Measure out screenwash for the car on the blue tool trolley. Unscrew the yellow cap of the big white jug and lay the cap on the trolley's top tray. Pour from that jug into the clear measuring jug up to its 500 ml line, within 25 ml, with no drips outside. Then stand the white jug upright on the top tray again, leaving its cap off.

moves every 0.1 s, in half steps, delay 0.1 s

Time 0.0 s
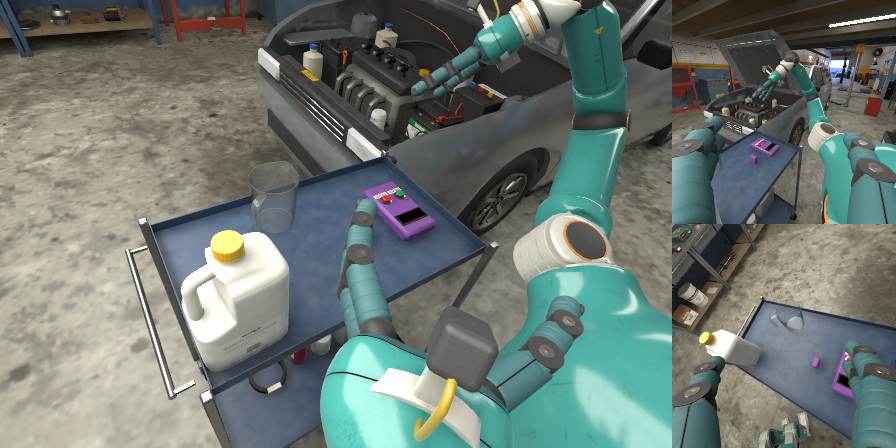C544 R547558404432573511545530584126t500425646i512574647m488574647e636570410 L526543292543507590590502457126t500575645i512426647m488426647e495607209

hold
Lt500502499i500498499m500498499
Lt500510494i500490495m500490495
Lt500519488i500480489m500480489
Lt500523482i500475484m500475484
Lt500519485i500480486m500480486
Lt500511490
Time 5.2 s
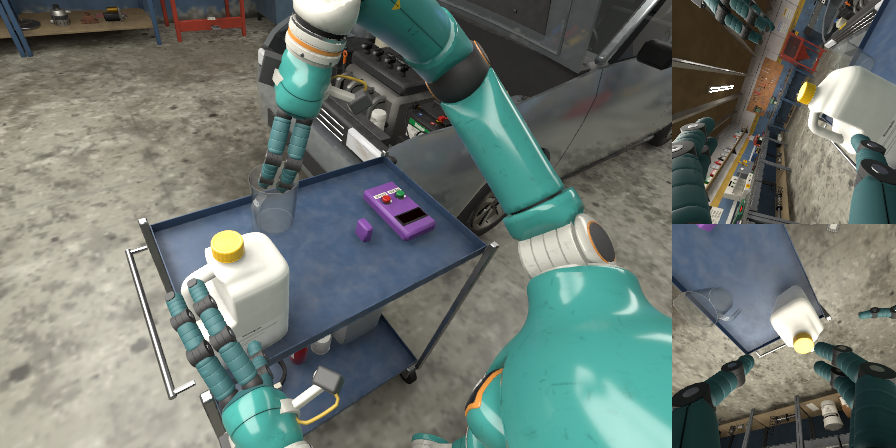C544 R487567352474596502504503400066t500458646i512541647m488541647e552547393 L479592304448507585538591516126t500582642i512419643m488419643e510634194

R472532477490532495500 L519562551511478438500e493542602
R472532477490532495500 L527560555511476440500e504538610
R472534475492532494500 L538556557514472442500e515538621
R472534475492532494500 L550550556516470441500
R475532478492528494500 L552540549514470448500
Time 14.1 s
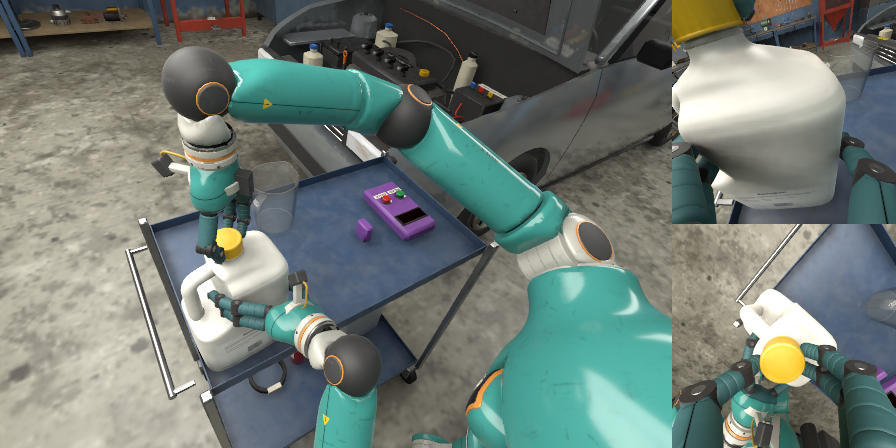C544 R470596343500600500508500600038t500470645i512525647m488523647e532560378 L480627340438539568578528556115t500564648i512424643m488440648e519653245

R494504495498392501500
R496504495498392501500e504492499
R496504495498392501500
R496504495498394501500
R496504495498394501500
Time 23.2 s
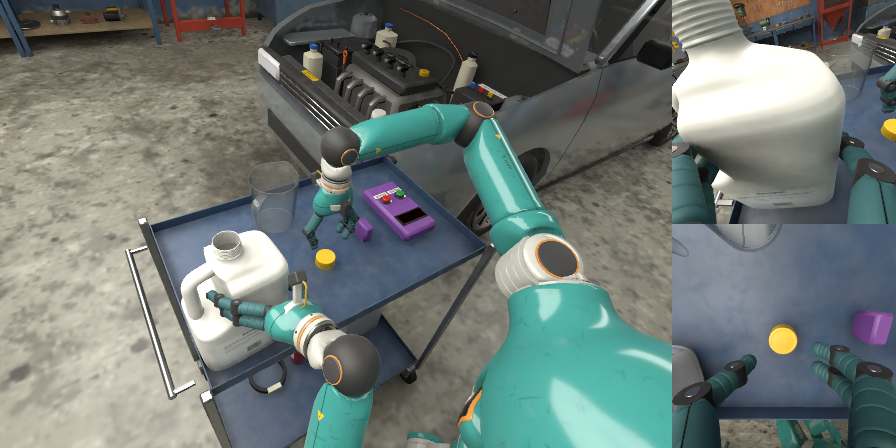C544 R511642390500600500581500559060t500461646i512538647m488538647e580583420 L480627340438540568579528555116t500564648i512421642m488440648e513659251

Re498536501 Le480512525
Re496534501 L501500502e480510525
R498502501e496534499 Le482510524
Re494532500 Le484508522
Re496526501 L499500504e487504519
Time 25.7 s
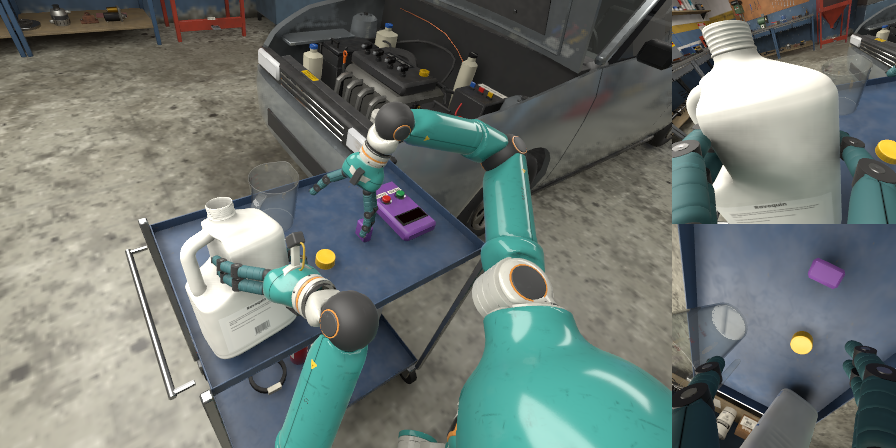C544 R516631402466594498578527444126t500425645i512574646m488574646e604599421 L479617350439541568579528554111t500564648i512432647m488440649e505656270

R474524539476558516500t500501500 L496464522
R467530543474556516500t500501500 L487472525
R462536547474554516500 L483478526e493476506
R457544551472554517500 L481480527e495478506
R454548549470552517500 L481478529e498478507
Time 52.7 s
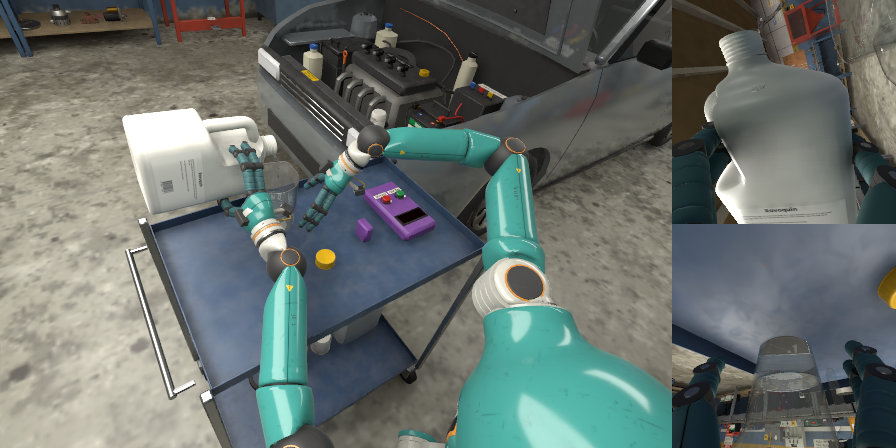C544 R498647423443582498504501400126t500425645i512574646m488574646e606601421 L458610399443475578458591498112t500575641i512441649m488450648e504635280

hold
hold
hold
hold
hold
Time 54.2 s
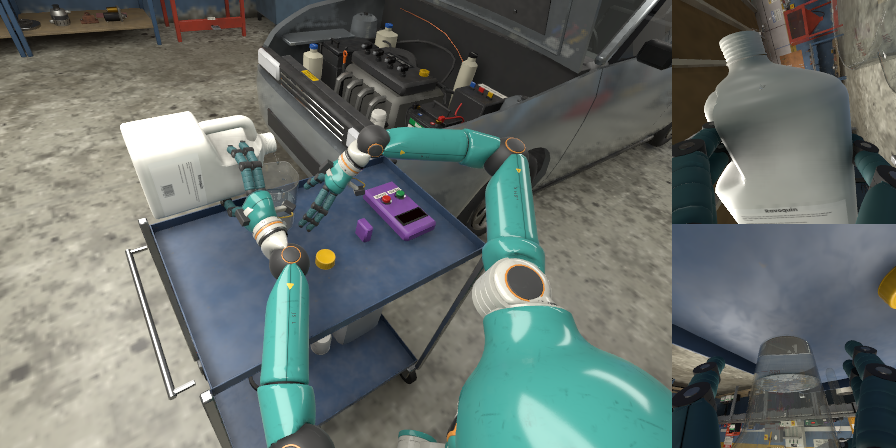C544 R498647423443582498504501400126t500425645i512574646m488574646e606601421 L458610398441480578467595500112t500575641i512441649m488450648e504635280

L502482491508498477500
L503482489506494479500e498484501
L507484488506492484500
L507486489503494491500
L507490494500496500500
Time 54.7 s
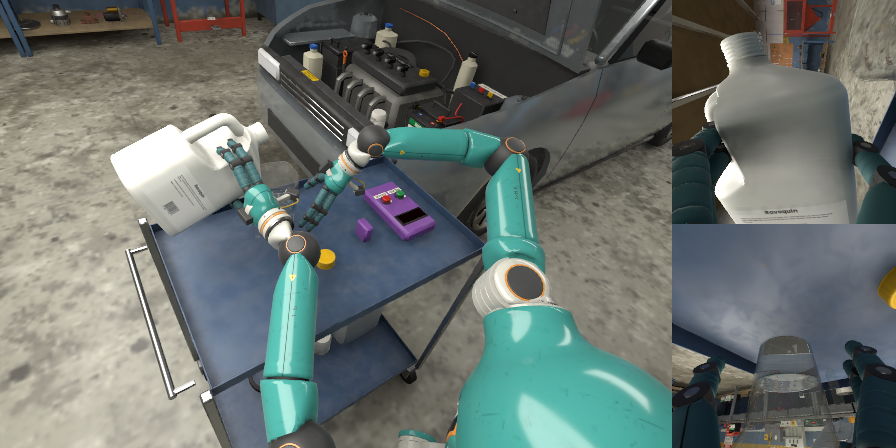C544 R498647423443582498504501400126t500425645i512574646m488574646e606601421 L458609396433492574494600506112t500575641i512441649m488450648e504632280

hold
L504490499498500509500
L502490499
hold
hold
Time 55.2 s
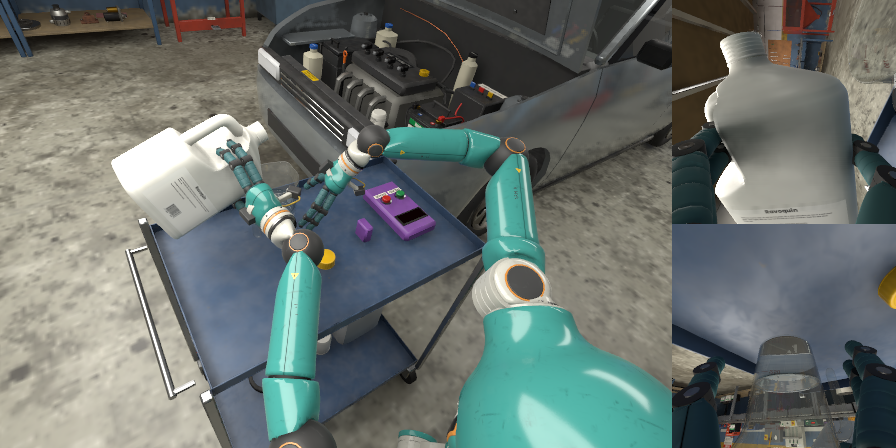C544 R498647423443582498504501400126t500425645i512574646m488574646e606601421 L458609395432493573497600506112t500575641i512441649m488450648e504632281

hold
hold
R512484498 L500494494501496502500
R523470499 L499496490503490495500
R534454500 L504494486507486488500
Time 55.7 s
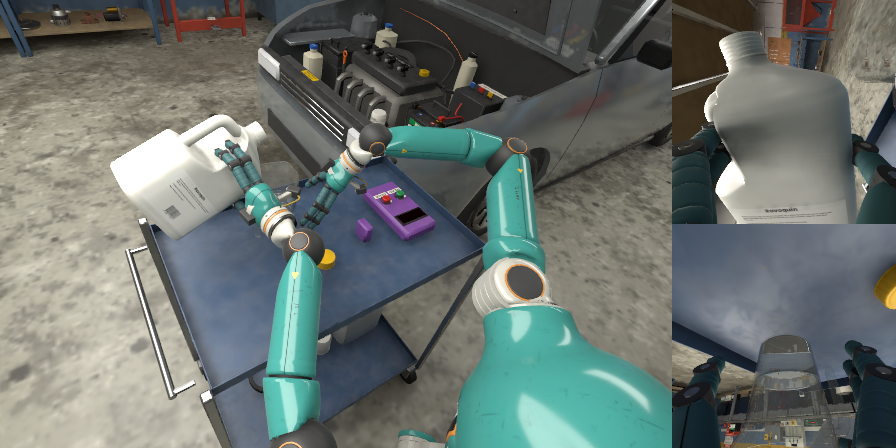C544 R499645423443582498504501400126t500425645i512574646m488574646e607601421 L458609395430495572500600507112t500575641i512441649m488450648e505632281

R540442501 L507492483509482483500
R544436499 L507488481509480481500
R544440499e525508494 L505484482506482479500
R535450500 L504482480506484477500
R525464501 L502482480508486477500
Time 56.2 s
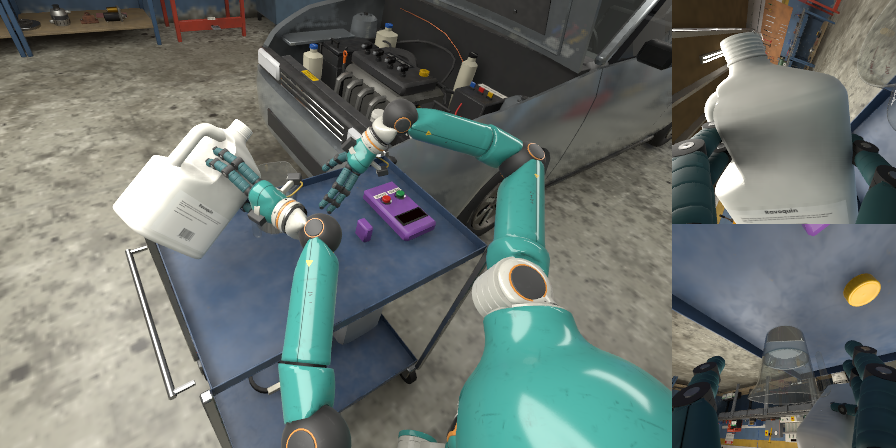C544 R510630423442582498504501400126t500425645i512574646m488574646e615601419 L458609390420509559523596517112t500575641i512441649m488450648e509632286

R515482500 L504476480508492477500e502476508
R506494498 L512470478505498475500e496476499
L521464473503506476500e488478493
L527466471503512476500t500445500i500524501m500527497
L529468470503516476500
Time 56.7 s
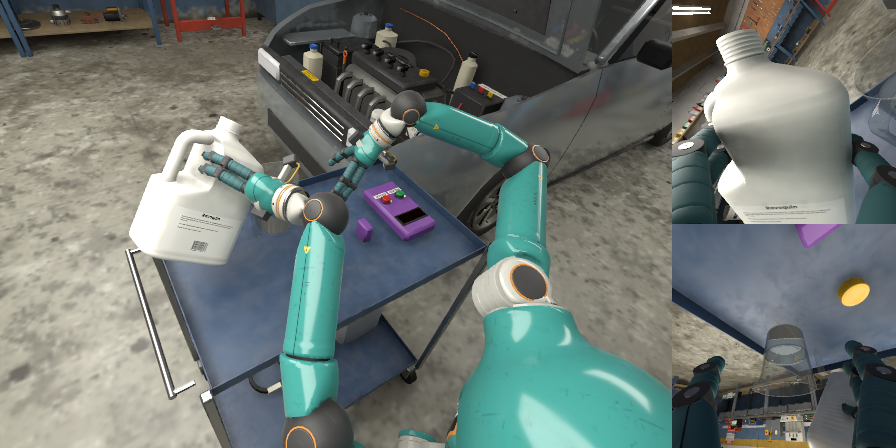C544 R512627423443582498504501400126t500425645i512574646m488574646e617602418 L461604384424529559551582526112t500574641i512441649m488450648e509627286

L529476470503516476500
L531484470506516477500
L531490470508518477500
L528496469508520477500
L528500469508520477500
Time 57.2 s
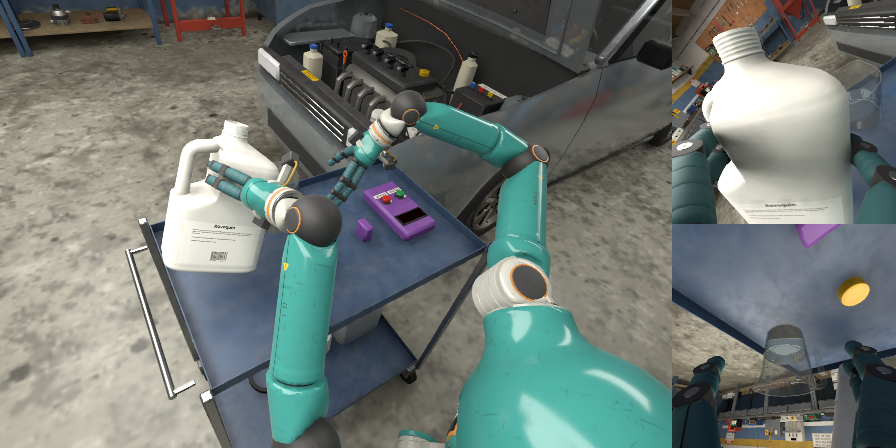C544 R512627423443582498504501400126t500425645i512574646m488574646e617602418 L469602376446542573576562521112t500573642i512439648m488448648e505630282

L530510468510518476500t500448500i500527501m500530496
L531516470512518478500
L529524472512520478500
L525528474511518480500
L521534479509514487500
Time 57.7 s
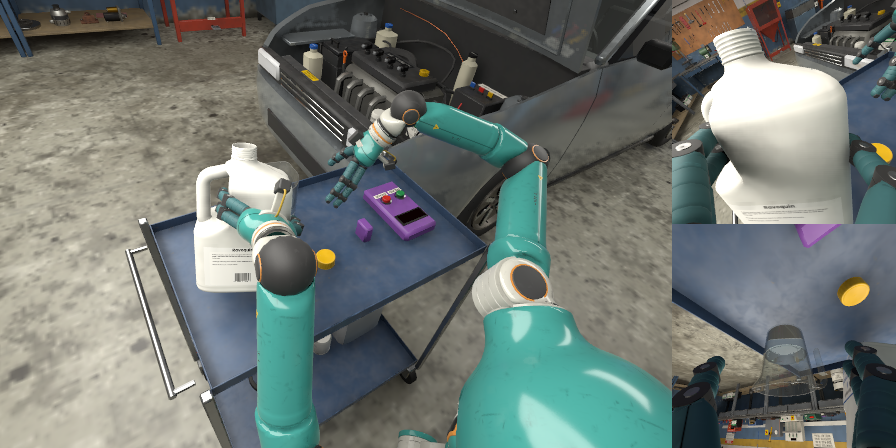C544 R512627423443582498504501400126t500425645i512574646m488574646e617602418 L476609369471543585592538512112t500572642i512438648m488447647e504642277

L513538488505508494500
L507538494502504499500
L505534496
L504522493
L504512486
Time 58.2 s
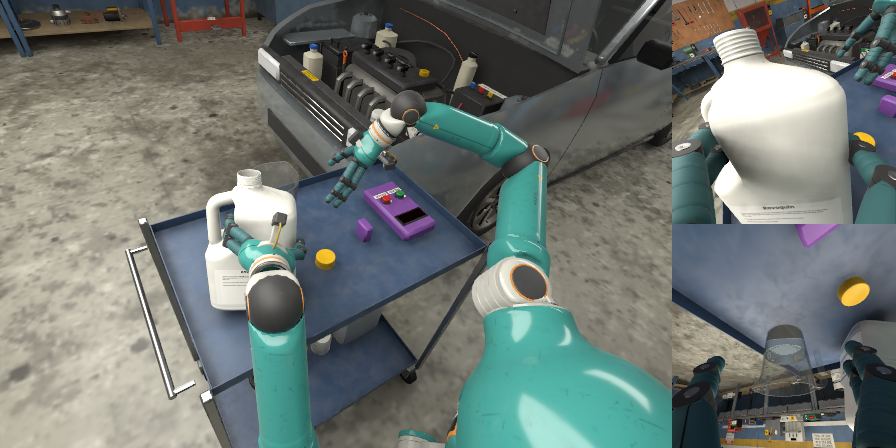C544 R512627423443582498504501400126t500425645i512574646m488574646e617602418 L478621366478542588594532508112t500571642i512438648m488447647e507655273

L504506478t500450500i500530502m500533496
L503508474
L504508472
L504510472
L503510474
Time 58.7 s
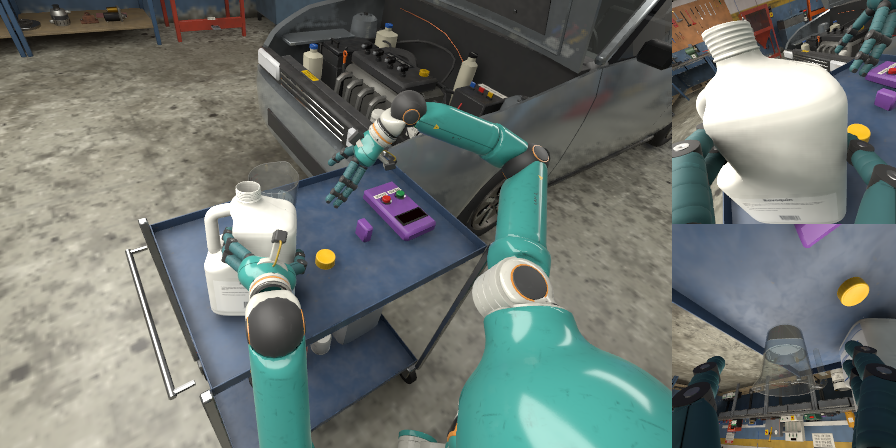C544 R512627423443582498504501400126t500425645i512574646m488574646e617602418 L479623360478540589594532509112t500570643i512437647m488446647e507660270

L503510474
L505510474
L503510474
L502508479t500453500i500531503
L501506483
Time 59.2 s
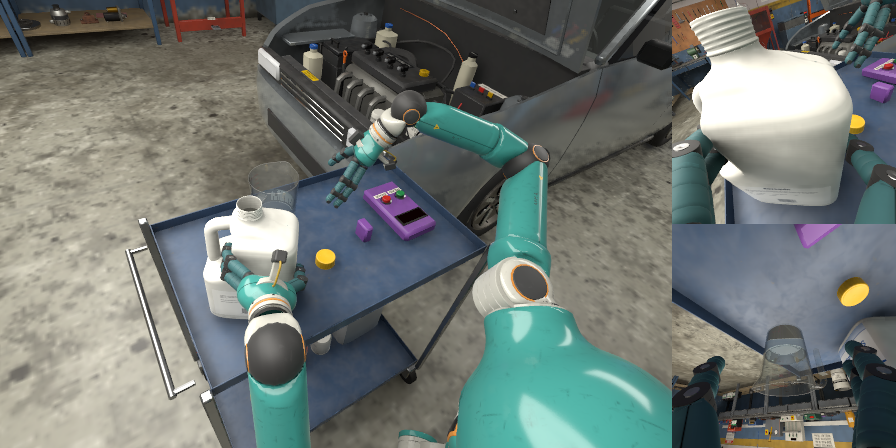C544 R512627423443582498504501400126t500425645i512574646m488574646e617602418 L480625353478539589594531510111t500570643i512438647m488446647e508665265

hold
hold
hold
hold
hold
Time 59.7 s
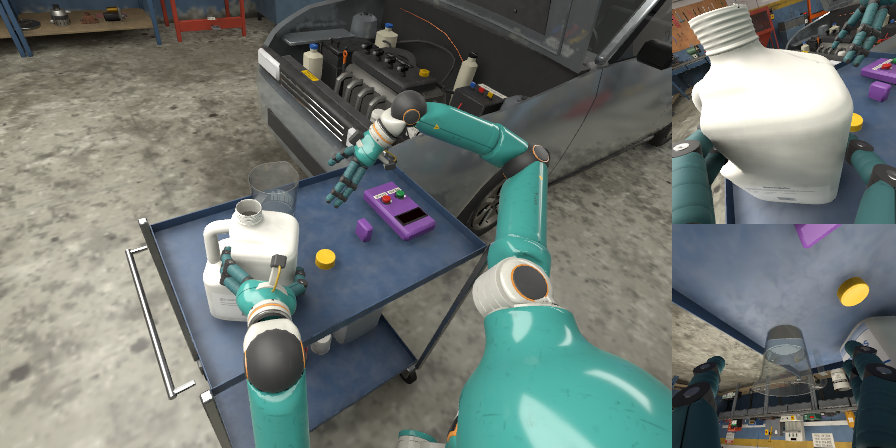C544 R512627423443582498504501400126t500425645i512574646m488574646e617602418 L480625352478539589595531510111t500570643i512438647m488446647e508666264

R498500501
hold
hold
hold
L499506498495502497500t500477503i500516503m500518500
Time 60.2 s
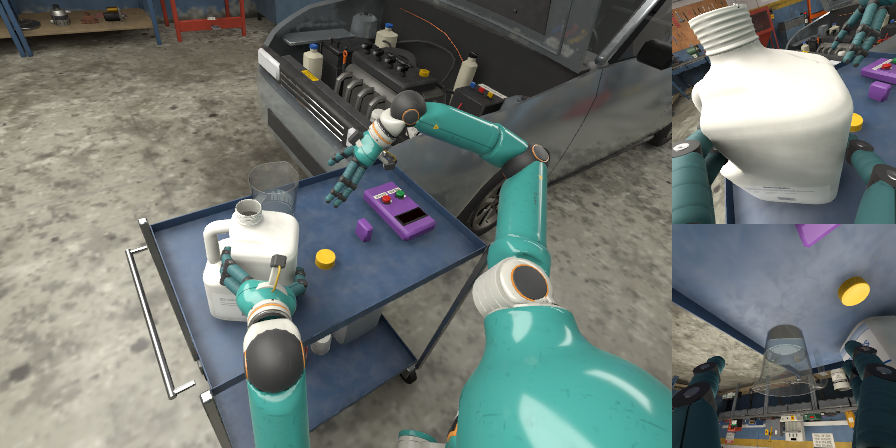C544 R512627423443582498504501400126t500425645i512574646m488574646e617602418 L480625352478539589595531510111t500570643i512438647m488446647e508666264

Lt500501500i500500501m500500501
L504504499t500502500i500499500m500499500
Lt500503499i500498500m500498500
Lt500503500i500498501m500497500
L503502503496500501500t500505500i500494501m500489500
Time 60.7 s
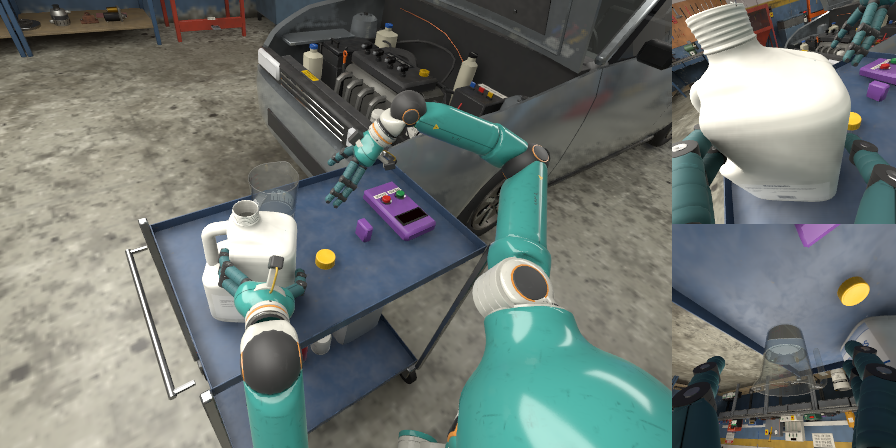C544 R512627423443582498504501400126t500425645i512574646m488574646e617602418 L480626351479540589595529509117t500572642i512434646m488443647e508666264

Lt500508501i500484496m500483499
Lt500505500i500482492m500481497
Lt500504500i500484491m500488497
Lt500501500i500491494
Li500502501
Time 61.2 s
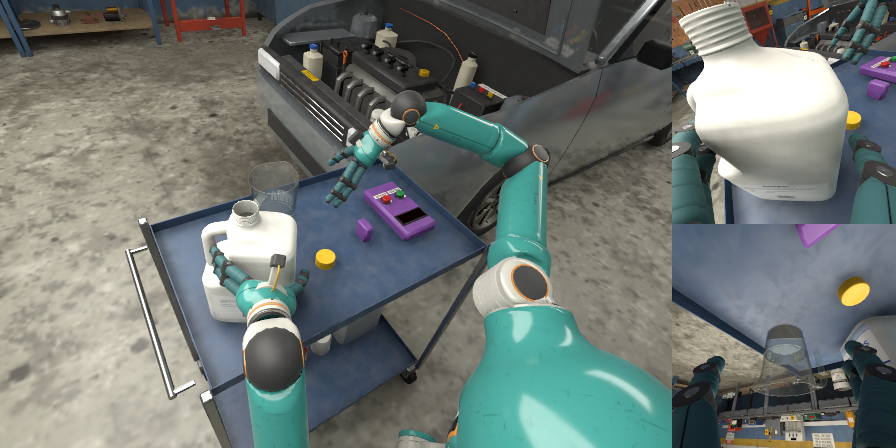C544 R512627423443582498504501400126t500425645i512574646m488574646e617602418 L480626352479541589595530509126t500580643i512413639m488422645e507665265

Lt500499500i500508504
L500498494i500510506
L502494485
L506486471
L510480457
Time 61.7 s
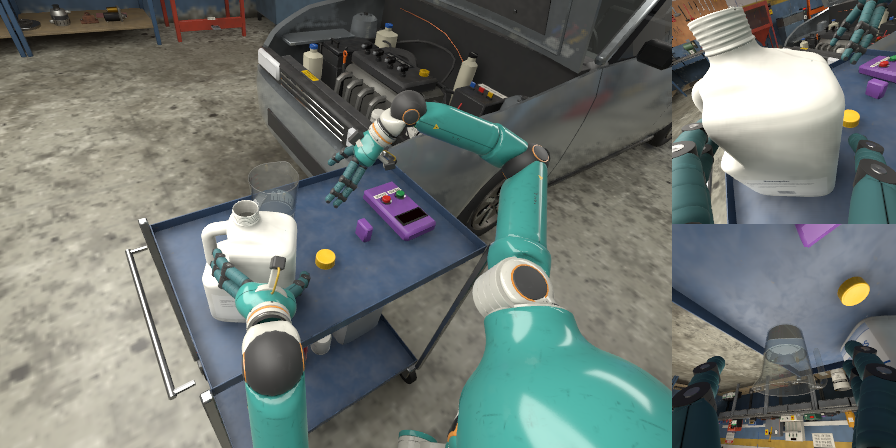C544 R512627423443582498504501400126t500425645i512574646m488574646e617602418 L481625349479541589595529509126t500580643i512420644m488421644e507665264

L514472443
L517466430
L517458426e473478473
L515450426e456460453
L513448438e451450442
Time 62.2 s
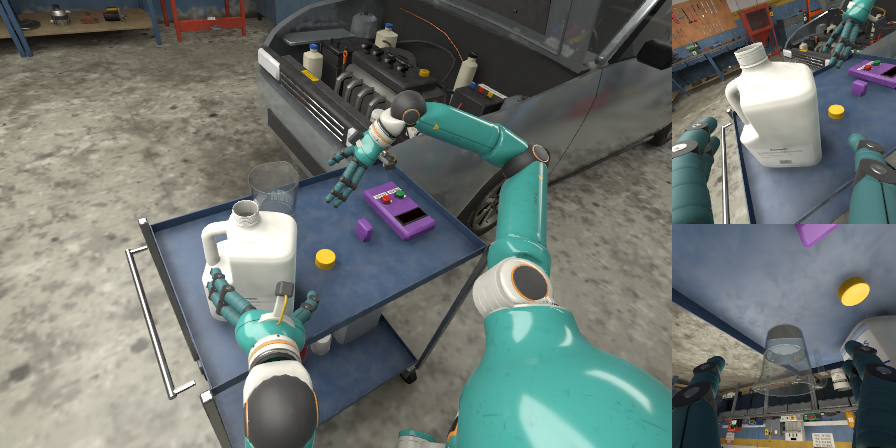C544 R512627423443582498504501400126t500425645i512574646m488574646e617602418 L485615332479541589595530509126t500580643i512421644m488421644e502663258

L511458455e459452448
L506474473e475468466
L503490489
hold
hold
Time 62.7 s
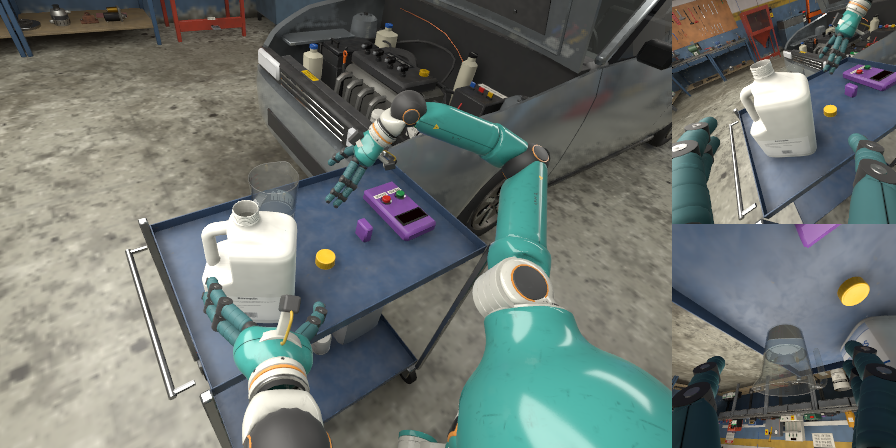C544 R512627423443582498504501400126t500425645i512574646m488574646e617602418 L487607323479541589595530509126t500580643i512421644m488421644e494653247

hold
hold
L499500502
L497504503
L497504503
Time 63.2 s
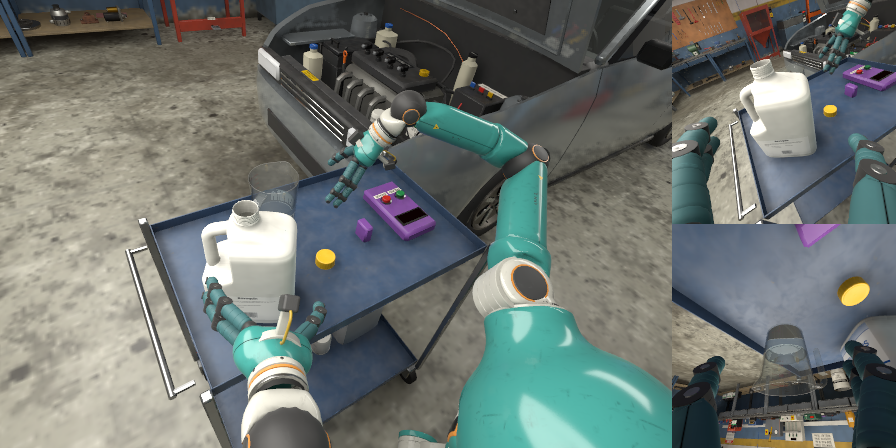C544 R512627423443582498504501400126t500425645i512574646m488574646e617602418 L487607323479541589595530509126t500580643i512421644m488421644e494653248

hold
hold
hold
hold
hold
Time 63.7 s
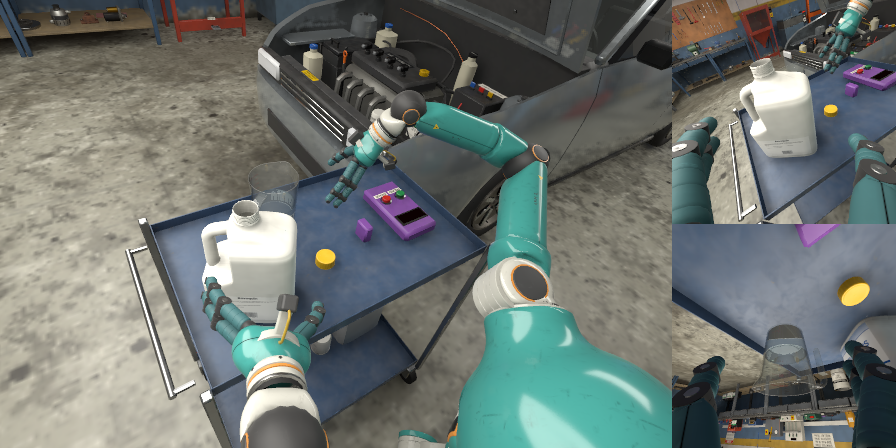C544 R512627423443582498504501400126t500425645i512574646m488574646e617602418 L486608323479541589595529509126t500580643i512421644m488421644e494654248

hold
hold
hold
hold
hold
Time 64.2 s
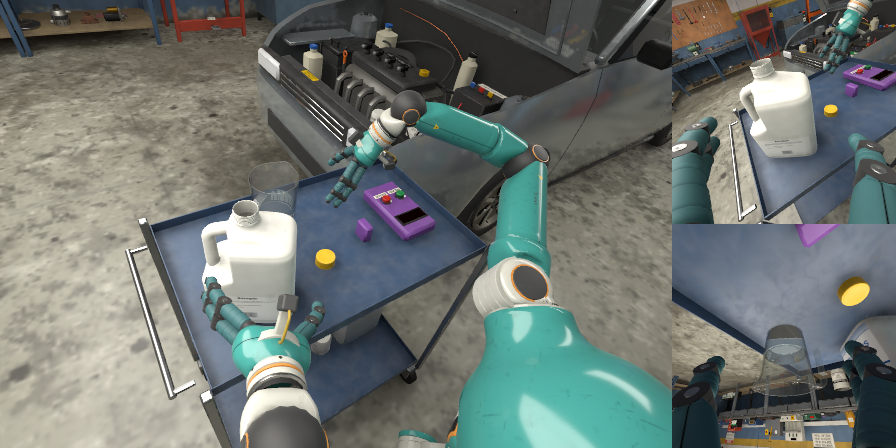C544 R512627423443582498504501400126t500425645i512574646m488574646e617602418 L486608323479541589595530509126t500580643i512421644m488421644e494654248

hold
hold
hold
hold
hold
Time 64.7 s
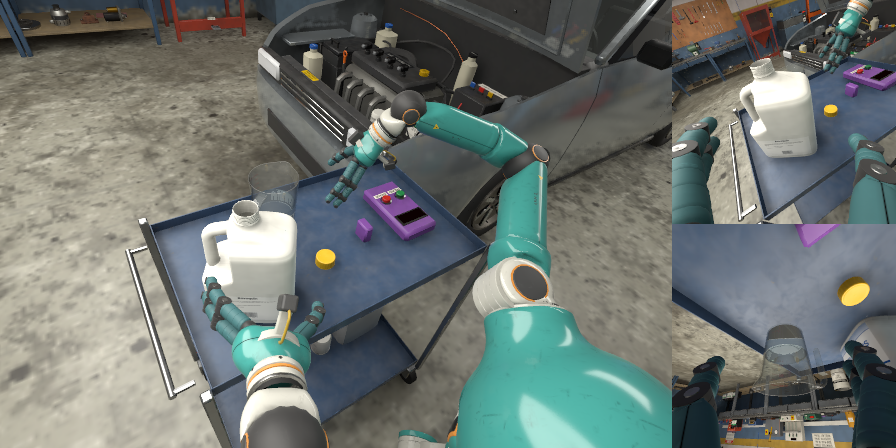C544 R512627423443582498504501400126t500425645i512574646m488574646e617602418 L486608323479541589595530509126t500580643i512421644m488421644e494654248

done
